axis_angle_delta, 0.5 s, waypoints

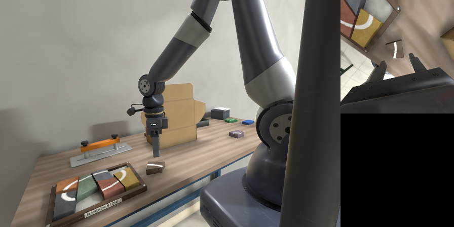R 352 215 84, 0 0 -100, 93 -37 0, 65. Base. Camera -143 374 322, 89 -40 -21, -41 -91 -5

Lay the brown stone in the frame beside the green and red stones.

position: 0.0 0.1 -5.6; rotation: 0.98 -0.11 0.15 0.3
